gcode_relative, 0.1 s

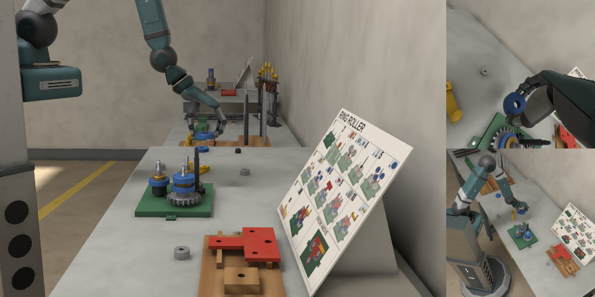R 367 -342 164, 0 0 -100, 65 -76 0, 49, tips 15 13 124, 24 76 125, 6 77 125. Base. Camera -604 -1270 437, 73 65 -23, 66 -75 1

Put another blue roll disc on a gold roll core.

G91 G1 X0.0 Y0.0 Z0.0 A0.0 B0.0 C0.0 S33.9
M100 (base) -21.0 0.1 -0.9
